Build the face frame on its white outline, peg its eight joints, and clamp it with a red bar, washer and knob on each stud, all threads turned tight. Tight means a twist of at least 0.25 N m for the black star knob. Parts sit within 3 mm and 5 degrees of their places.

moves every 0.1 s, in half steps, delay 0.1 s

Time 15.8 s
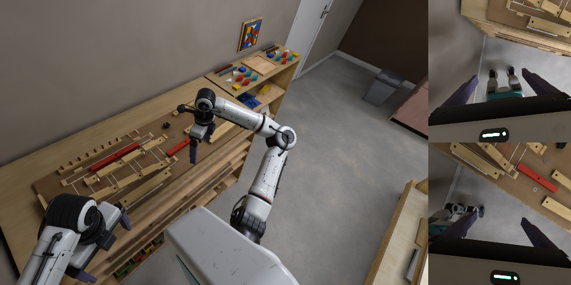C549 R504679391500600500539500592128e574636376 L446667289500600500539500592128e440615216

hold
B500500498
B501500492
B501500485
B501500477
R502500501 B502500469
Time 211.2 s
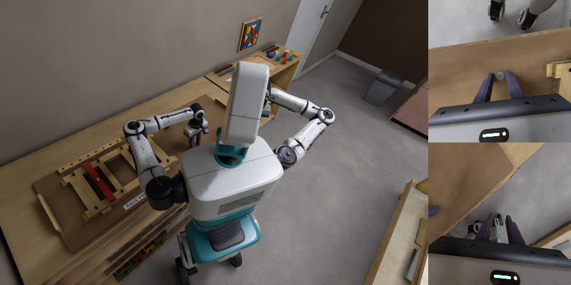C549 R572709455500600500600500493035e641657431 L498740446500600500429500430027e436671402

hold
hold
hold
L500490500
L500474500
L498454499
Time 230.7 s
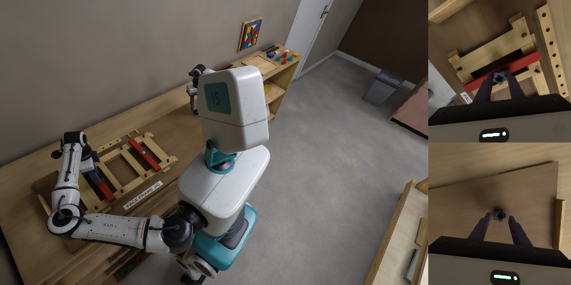C549 R497730515500600500591500542053e563662478 L390727379500600500456500590038e412665308

hold
R500500500
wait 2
R498510499
R499520498
R501530498
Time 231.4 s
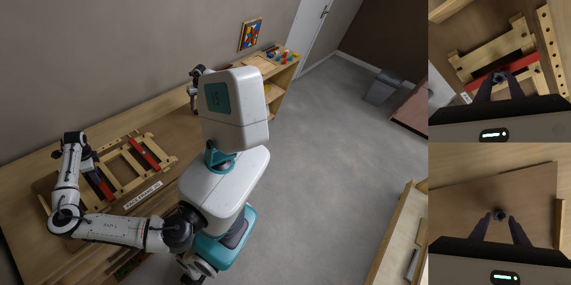C549 R497731515500600500591500541053e563663478 L390727379500600500456500590038e412665308

R500536500
R500532500
R499522502500500500460
R499512502500500500460
R498506499500500500460
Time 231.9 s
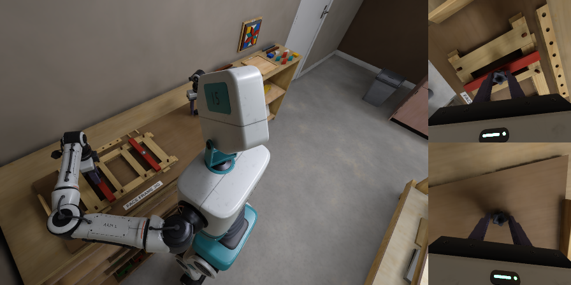C549 R498738515500600500591500541053e563665478 L390727379500600500456500590038e412665308

hold
hold
R499500502500500500460
hold
R500500500
hold
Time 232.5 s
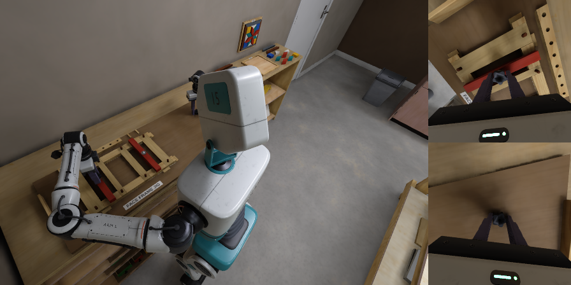C549 R497739515500600500591500541040e563665478 L390727379500600500456500590038e412665308

hold
hold
R500488500
R500474500
R497456497
R492442492500496500500
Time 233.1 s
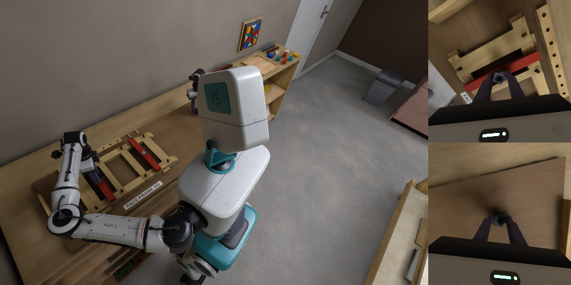C549 R497733514500600500591500541040e563664478 L390727379500600500456500590038e412665308

R480438474501490498500
R466446451501484498500
R448468425498474499500
R434486407498466499500e467488499
R425496394500464500500e457490498
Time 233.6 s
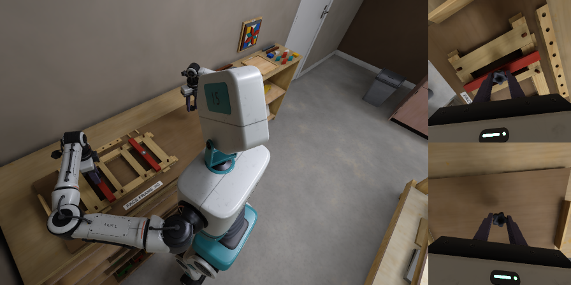C549 R488722501500600500583500556040e560660478 L390727379500600500456500590038e412665308

R423498389500462500500e443492497
R421500387498460499500e431494493
R421500387498460501500e428490489
R421502387498462501500
R421500389498462499500
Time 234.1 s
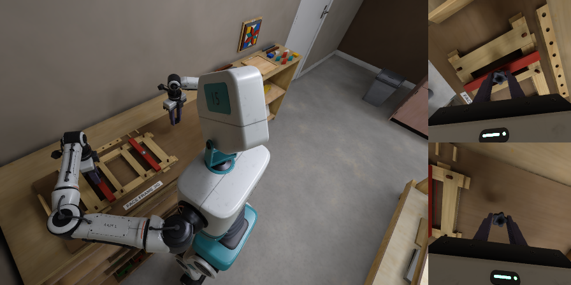C549 R465722467500600500554500584040e539657475 L390727379500600500456500590038e412665308

R421500389498460499500
R423500389499460502500
R423502389499462502500
R422500391499462502500
R430502400499466502500
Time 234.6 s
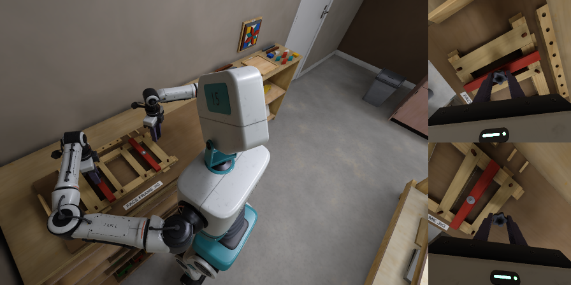C549 R443722436501600500519500598040e512657463 L390727379500600500456500590038e412665308

R440504415499472502500
R458506441499480502500
R475508464499486502500
R488506484
R495504496
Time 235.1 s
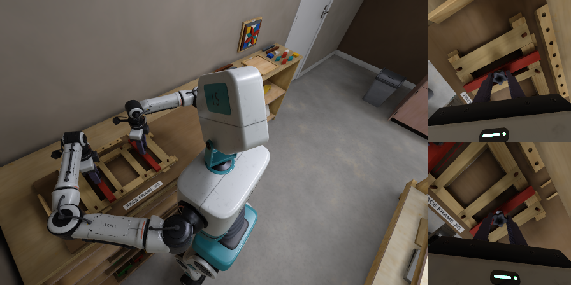C549 R433723421500600500501500600040e501658453 L390727379500600500456500590038e412665308

hold
hold
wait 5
R499502502
R501504502501498498500
R501508502
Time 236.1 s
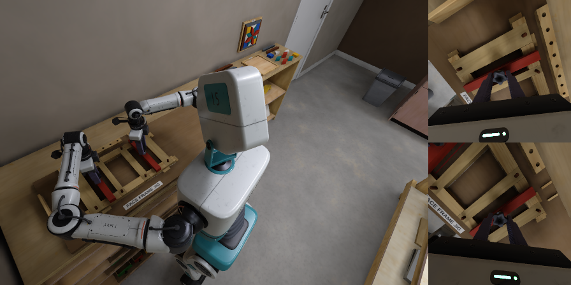C549 R433724421500600500502500600040e501658453 L390727379500600500456500590038e412665308

R502510501
R500510500
R500510500
R500510500
R500510500
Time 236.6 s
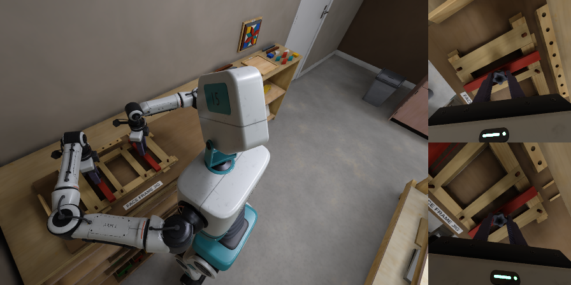C549 R433726421500600500501500600040e501659453 L390727379500600500456500590038e412665308

R499508502
R499504502
hold
hold
R499504502500526500500e502492501 L500504500500522500500
R499504502500556500500 L500504500500548500500
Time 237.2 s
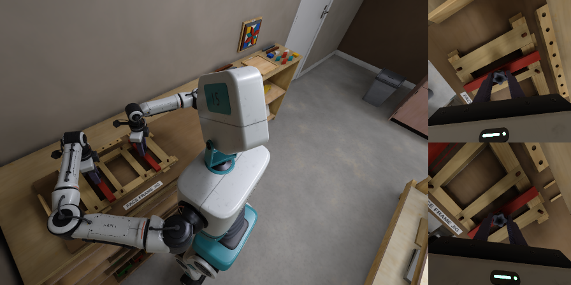C549 R433727421500600500509500600040e501659453 L390727379500600500462500592038e412665308

R499504502500582500500 L500504500500570500500
R499504502500600500500 L500504500500586500500e499496502
R499504502500610500500 L500504500500592500500
R499504502500612500500 L500504500500594500500
R499504502502612501500 L500504500500594500500
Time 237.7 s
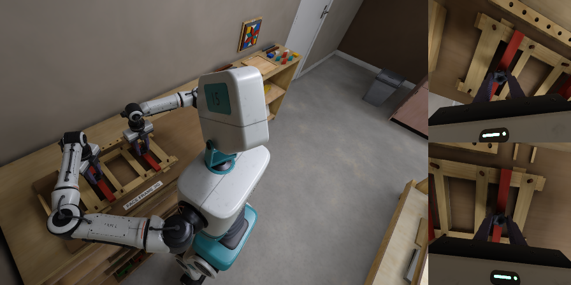C549 R433727421501600500578500562040e501658453 L390727379500600500529500596038e412665308

R499504502502610501500 L500504500500594500500
R501504502500610500500 L500504500500594500500e499496502
R501504502500612500500 L500504500500594500500
R501504502502612501500 L500504500500594500500
R501504502502612501500 L500504500498594499500
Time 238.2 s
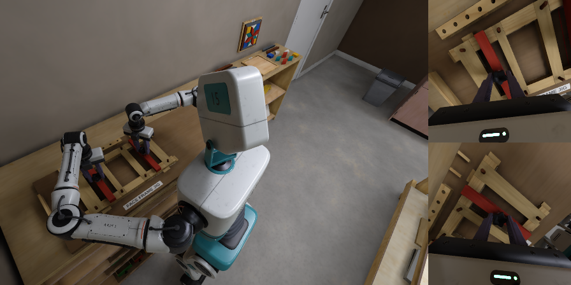C549 R433727421500600500589500453040e501656453 L390727379500600500596500529038e412665307

R501504502500612500500e499486498 L500504500498594499500
R501504502500612500500 L500504500500596500500
R501504502502612499500 L500504500500596500500e500496500
R501504502501612498500 L500504500498594499500
R501504502500610500500 L500504500500592500500
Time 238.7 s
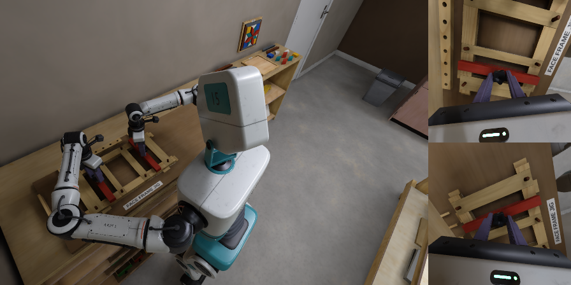C549 R433727421500600499503499400040e501653452 L390727379500600500582500443038e412665308

R501504502502610499500 L500504500500594500500
R501504502501612498500 L500504500498594499500
R502504501500612500500 L500504500500594500500e500496500
R502504501501612498500 L500504500500594500500
R502504501501612498500 L500504500498594499500
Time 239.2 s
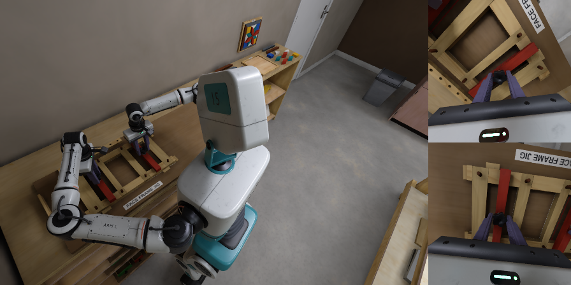C549 R433727421500600500415500448040e501651451 L390727379500600500507500400038e412665307

R502504501500612500500 L500504500500594500500
R502504501501610498500 L500504500500594500500
R502504501501610498500 L500504500498594499500e501496504
R500504500500608500500e500484494 L500504500500590500500
R500504500501590498500 L500504500500576500500
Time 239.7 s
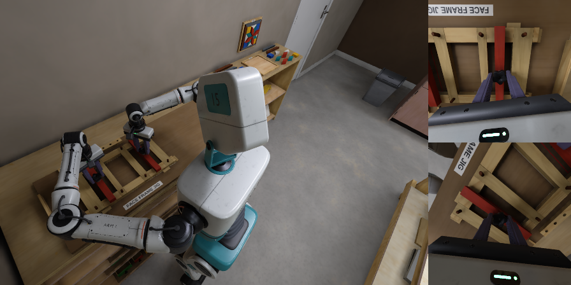C549 R433727421500600500408500538040e501649451 L390727379500600500433500426038e412665308

R500504500501568498510 L500504500500556500511
R500504500500538500509 L500504500500530500500
hold
L500504500500502500500
hold
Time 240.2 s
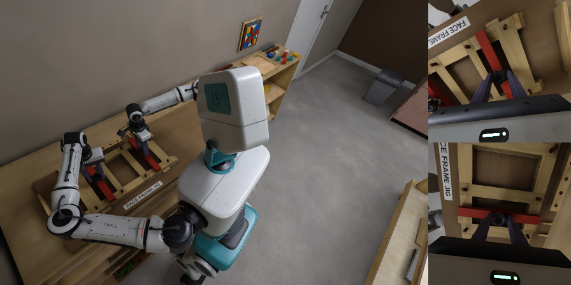C549 R433728421500600500431500573049e501647450 L390728379500600500412500453049e412665307

R500500500
hold
hold
R499500502500476500500 L499500502500474500500
R500500500500448500500 L500500500500446500500
R500500500500424500500 L500500500500420500500
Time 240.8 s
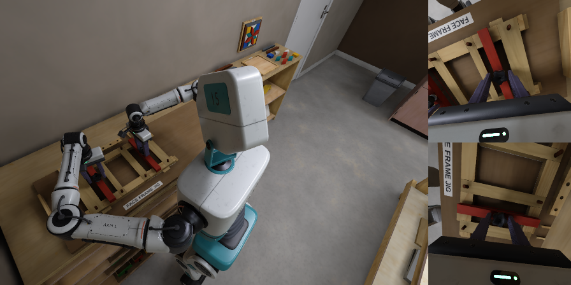C549 R433728421500600500419500558049e501647450 L390727379500600500423500437049e412665307

R500500500500406500500 L498500499498400499500
R500500500500398500500 L500500500498392499500e501496502
R500500500500396500500 L500500500500392500500
R499500502500396500500 L500500500499392502500
R500502500500396500500e501508502 L500502500500390500500e500498500
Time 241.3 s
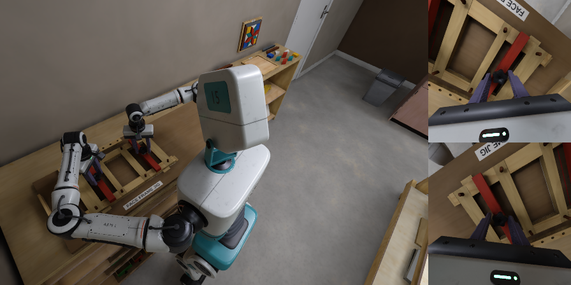C549 R433728421500600500406500467049e501650451 L390727379500600500512500401049e412665308

R500500500500396500500 L500500500500390500500
R500498500500396500500 L498498499500392500500
R500500500500398500500 L500500500500392500500
R500502500500398500500e501506502 L500502500500392500500e500498500
R500502500500396500500 L500500500498392499500
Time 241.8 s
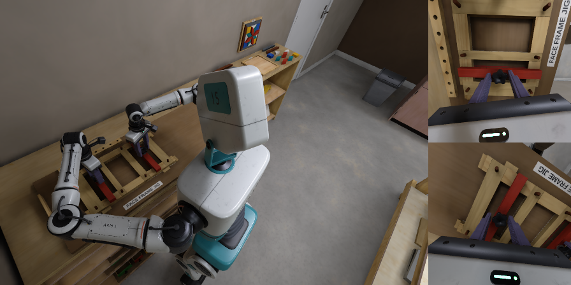C549 R433728421500600500466500406049e501652452 L390727379500600500587500451049e412666308

R500500500500396500500 L500498500500390500500
R500500500500396500500 L502502501500390500500
R500500500500396500500e501506502 L501502498500392500500e500496500
R500500500500396500500 L500500500500392500500
R500500500500396500500 L500498500500392500500
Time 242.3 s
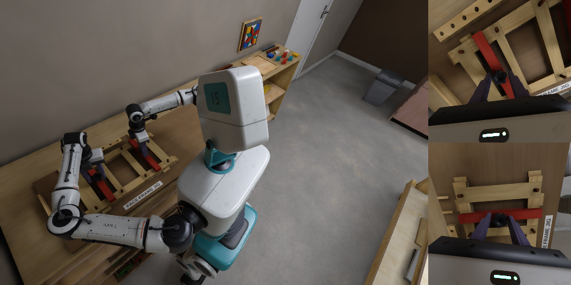C549 R433728421500600500569500427049e501655452 L390727379500600500580500559049e412665307

R500500500501396498500 L500500500500392500500
R500500500501398498500e497502497 L500500500500390500500e499496502
R500500500498398499500e499510502 L500500500500390500500
R500500500498396499500 L500500500500392500500
R500500500500396500500 L500502500500392500500
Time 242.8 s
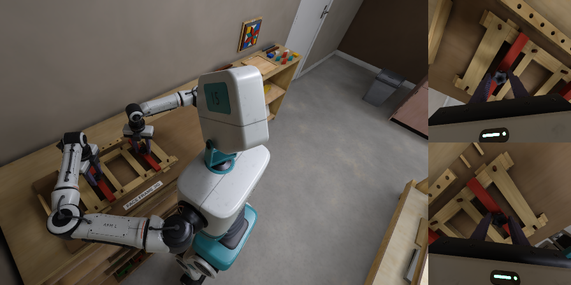C549 R433728421500600500600500508049e501656453 L390727379500600500499500600049e412665308

R500500500500396500500 L500500500500392500500
R500500500500396500500e500502500 L500500500500390500500e500496500
R500500500500400500500 L500500500500394500500
R500500500500416500500 L500500500500412500500
R500500500500438500460 L500500500500434500460
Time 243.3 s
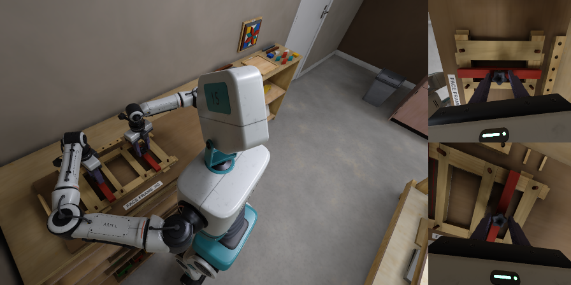C549 R433728421500600500545500590049e501658453 L390727379500600500412500547049e412665308

R500500500500466500460 L500500500500464500460
R500500500500490500460 L500500500500490500460
R501500502500500500460
L500500500500500500460
L500500500500500500490
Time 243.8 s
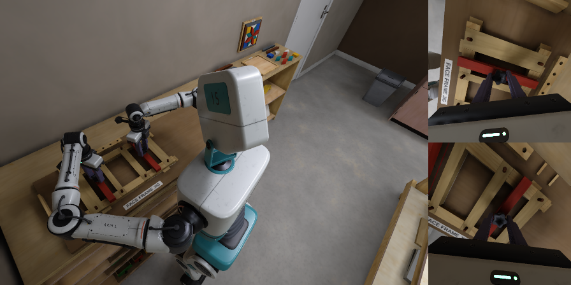C549 R433728421500600500530500595040e501659453 L390727379500600500405500532040e412666308

L500500500500500500490
L500500500500500500490
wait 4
R501500502500524500500 L499500502500526500500
R501500502500552500500 L499500502500554500500
R501500502500578500500e500498500 L499500502500580500500e501494498
R501500502500596500500 L500500500500600500500
R501500502501604498500 L500500500500608500500
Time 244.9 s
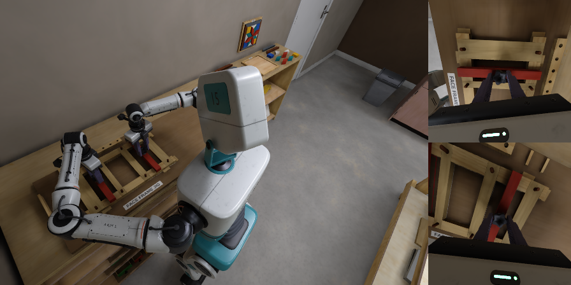C549 R433728421500600500561500579040e501658453 L390727379500600499423500564039e412665308

R501500502501606498500 L500500500500608500500
R501502502500606500500 L500500500501608498500e501496498
R501502502502606499500 L500500500501610498500
R501502502501606498500 L500500500500610500500
R501502502500606500500 L500500500500608500500
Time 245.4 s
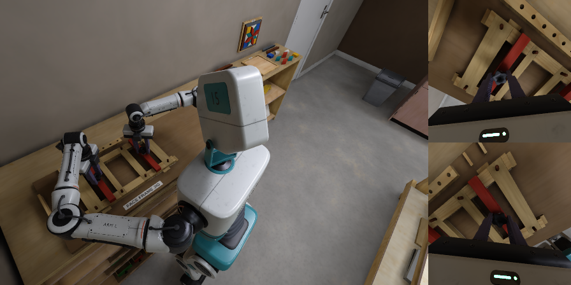C549 R433728421500600500600500492040e501657453 L390728379500600500517500599039e412665308

R501500502500604500500 L500500500500608500500e500498500
R501500502501604498500 L500500500500610500500
R501500502501604498500 L500500500501610498500
R501500502500604500500 L500500500501608498500e501498498
R501500502500604500500 L500500500500608500500
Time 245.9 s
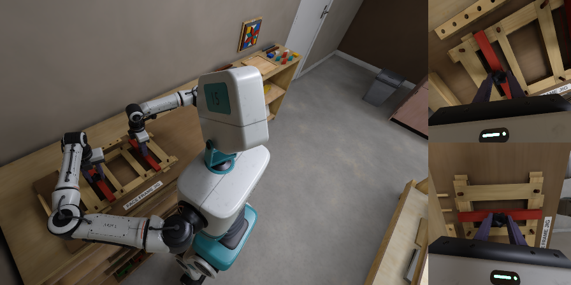C549 R433728421500600500538500408040e501655453 L390728379500600500597500525039e412665308

R501500502501604498500e499486496 L500500500500608500500
R501500502501606498500 L500500500501610498500
R501500502500606500500 L500500500500610500500
R501502502500604500500 L500500500498608499500e502494501
R501502502500604500500 L498500499498608499500
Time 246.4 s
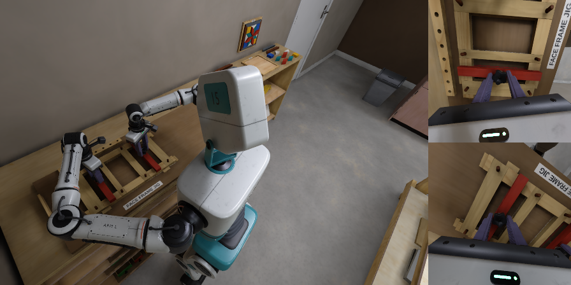C549 R433728421500600500443500418040e501653452 L390728379500600500571500429039e412665307

R501500502500604500500 L498500499500610500500
R501500502501604498500 L498500499500610500500
R501500502500604500500e499484496 L498500499500608500500e498496501
R501500502500604500500 L498500499500608500500
R501500502501606498500 L498500499500610500500
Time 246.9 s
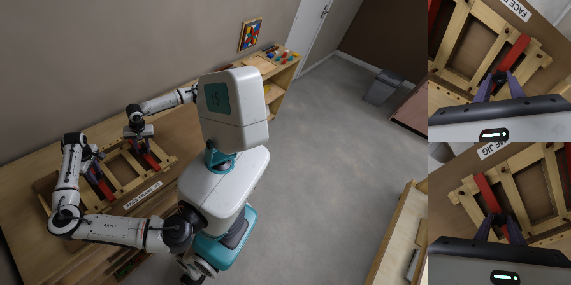C549 R433728421500600500400500502040e501649451 L390728379500600500475500403039e412665307

R501500502501602498500 L498500499500606500500
R501500502500584500500 L498500499500588500500
R501500502500562500510 L499500502500564500510e501494502
R501500502501536498500 L499500502500536500500
hold
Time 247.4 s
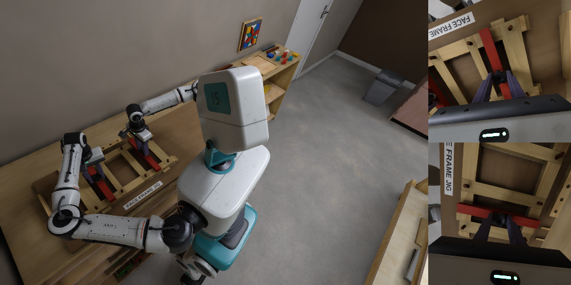C549 R433728421500600500430500571040e501647450 L390728379500600500413500451039e412665308

R500500500
L500500500
hold
hold
R500500500500476500500 L500500500500474500500
R500500500500448500500 L500500500500446500500
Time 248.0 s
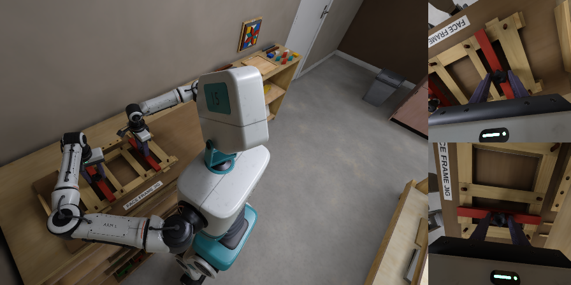C549 R433728421501600500431500573050e501647450 L390728379500600500412500453049e412665308

R500500500500422500500 L500500500500420500500
R500502500500406500500 L500500500500402500500
R500502500500398500500e499506502 L500500500498394499500e500496500
R499500502500396500500 L500500500498392499500
R500498500500396500500 L500500500499392502500
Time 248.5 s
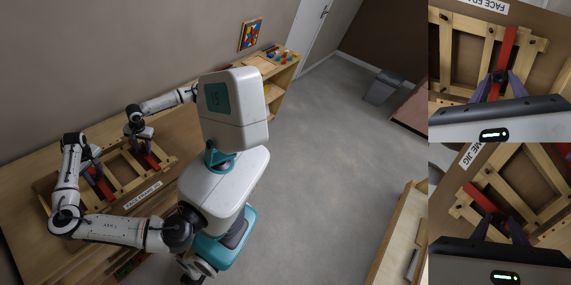C549 R433728421500600500400500496050e501650451 L390728379501600500481500402049e412665308

R500500500498396499500e501504502 L500502500499390502500e501498498
R500500500498396499500e501512504 L500500500500390500500
R500500500500398500500 L500498500500392500500
R500502500500398500500 L500500500500392500500
R498500499499396502500 L500500500500392500500
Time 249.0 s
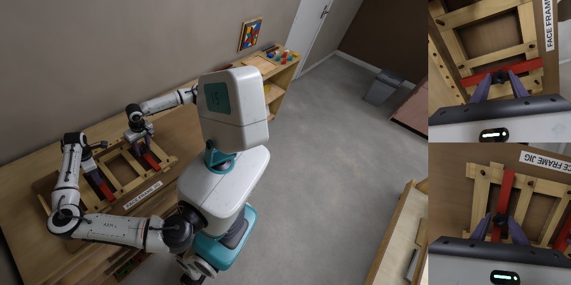C549 R433728421501600500448500414050e501653452 L390728379500600500575500434049e412666308

R500500500500396500500e503506503 L500500500500392500500e500496500
R502500501500396500500 L502500501500392500500
R500498500500396500500 L500500500500392500500
R498500499500396500500 L500500500500392500500
R500502500500396500500 L500500500500390500500e500498500
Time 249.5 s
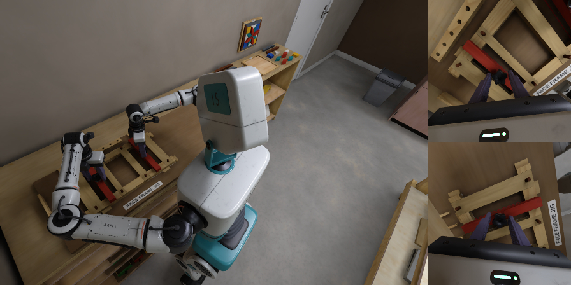C549 R433728421500600500544500410050e501655452 L390728379500600500595500531049e412666308

R500500500500396500500 L500500500500392500500
R500500500500396500500 L500500500500392500500
R500502500499396498500e502506501 L500502500500392500500e500498500
R500500500501398498500 L500500500500392500500
R500498500500398500500 L500498500500390500500
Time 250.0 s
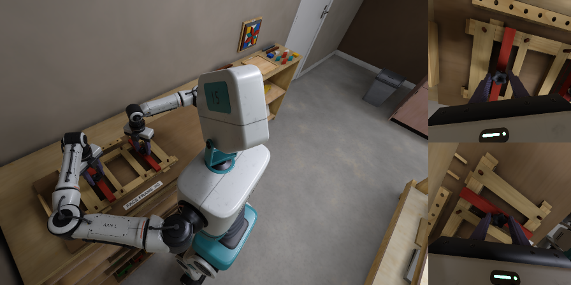C549 R433728421500600500598500479050e501657453 L390728379500600500531501595049e412665308

R501500498500396500500e502504501 L500500500500390500500e500498500
R500500500500396500500 L500500500500392500500
R500500500500396500500 L500498500500392500500
R500500500500400500500 L500500500502396501500
R500502500500416500500 L500502500500412500500e501498498
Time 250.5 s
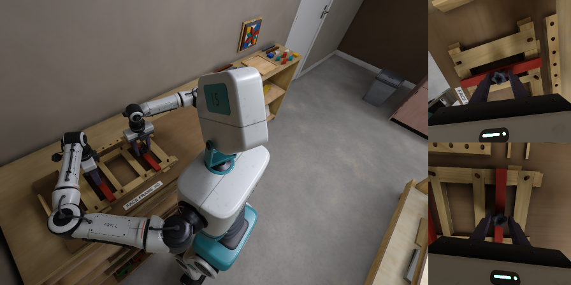C549 R433728421500600500564500576050e501658453 L390727379500600500426500568049e412666308

R500500500500438500460 L500500500500434500460
R499500502500466500460 L500500500500464500460
R500500500501488498460 L501502498500490500460
R500500500501498498460 L500500500500500500460
R499500502500502500490 L498500499500500500490
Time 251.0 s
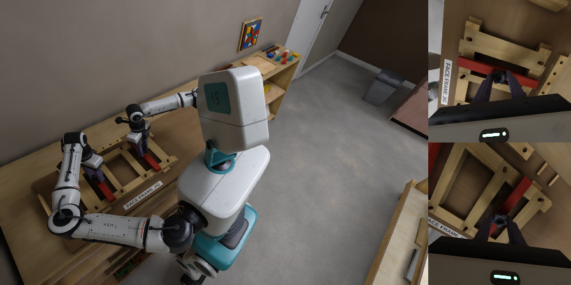C549 R433728421500600500530500595038e501659453 L390728379500600500406500533040e412665308

R499500502500502500490 L500500500500500500490
R499500502500500500490 L500500500500500500490
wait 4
R499500502500526500500 L498500499500526500500
R499500502502554501500 L498500499500554500500
R499500502502576501500 L498500499500580500500
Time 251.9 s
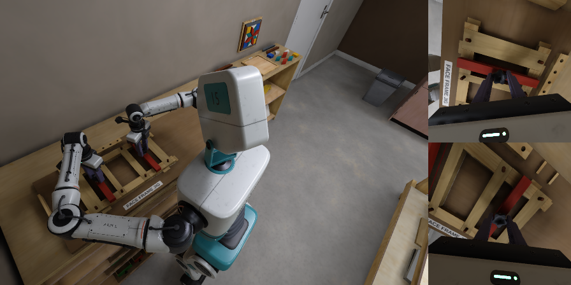C549 R433728421500600499543500590038e501659453 L390728379500600500411500546040e412666308

R501500502500594500500 L500500500500600500500e501496498
R501500502501602498500 L498500499500608500500
R501500502501604498500 L498500499500608500500
R501500502500606500500 L498500499500608500500
R501500502501606498500e502496501 L498500499500608500500e500496500
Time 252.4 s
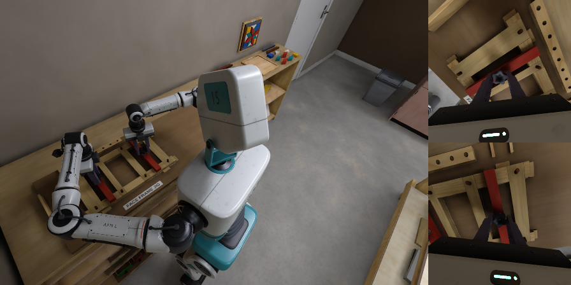C549 R433728421500600500598500522038e501657453 L390728379500600500486500599040e412666308

R501500502501604498500 L498500499501608498500
R501500502501604498500 L498500499501608498500
R501500502501604498500 L498500499500610500500
R501500502501604498500e501498498 L499500502500610500500e500496500
R501500502501604498500 L499500502500608500500
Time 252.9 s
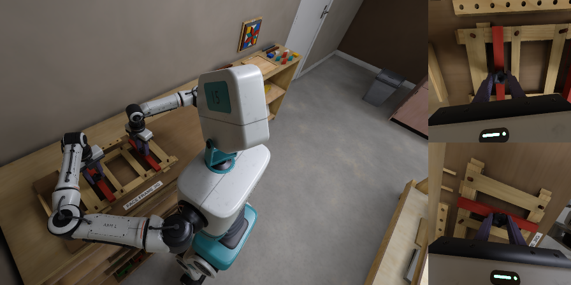C549 R433728421500600500578500437038e501656453 L390728379500600500572500570040e412666308

R501500502501606498500e499486496 L499500502500608500500
R501500502500606500500 L500500500500608500500
R501500502500604500500 L500500500500610500500
R501500502500604500500 L500500500500610500500e500498500
R501500502500604500500 L500500500501608498500
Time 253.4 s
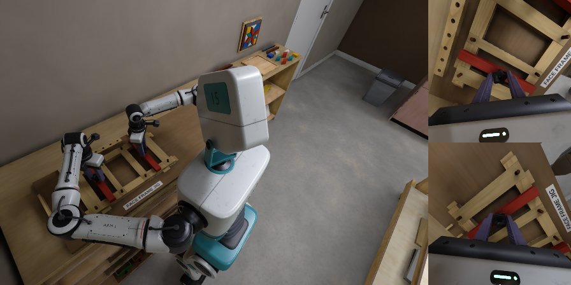C549 R433728421500600500480500402038e501654452 L390728379500600500593500463040e412665308

R501500502500604500500 L500500500501608498500
R501500502500604500500 L500500500500608500500e500498500
R502500501500606500500 L500500500500608500500
R502500501500606500500 L500500500498610499500
R501500502500604500500 L500500500498610499500
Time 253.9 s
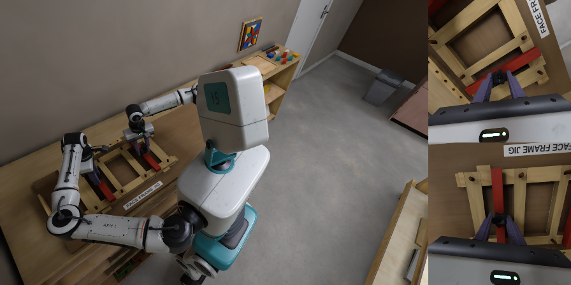C549 R433728421500600500407500464038e501651451 L390728379500600500516500401040e412666307

R501500502500604500500e504494501 L500500500500608500500e499494502
R502500501500604500500e500482494 L500500500500608500500
R500500500500602500500 L500500500498606499500
R499500502500584500500 L500500500498588499500
R501500502500562500511 L500500500500566500510
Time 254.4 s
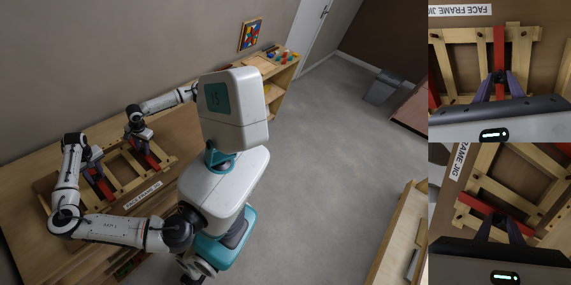C549 R433728421500600500413500550038e501648450 L390728379500600500431500428040e412665308

R501498502500534500500 L500500500500536500509
R499498502500512500500
hold
R501500498 L500500500500500500500
hold
